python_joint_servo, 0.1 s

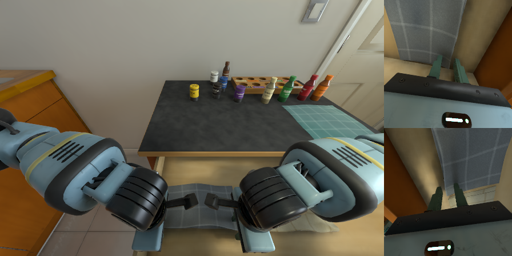R joints 125 36 -101 142 81 -83 16, 313 -123 759, -1 0 -100, 100 0 -1, 28. L joints 126 27 -102 138 82 -82 21, 315 86 757, 0 0 -100, -100 0 0, 28. Torso joints 280. Base. Head 0 42. Camera 235 0 1187, 74 0 -67, 0 -100 0
right.servo_j([2.174, 0.631, -1.765, 2.472, 1.422, -1.447, 0.279])
right.gripper.move(0.028)
left.servo_j([2.199, 0.479, -1.781, 2.401, 1.432, -1.427, 0.359])
left.gripper.move(0.028)
torso.move(0.280)
base.move(0.000, 0.000, 0.000)
head.move(0.003, 0.733)

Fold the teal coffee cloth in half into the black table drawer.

right.servo_j([2.185, 0.632, -1.752, 2.476, 1.443, -1.453, 0.279])
left.servo_j([2.210, 0.480, -1.768, 2.405, 1.451, -1.433, 0.359])
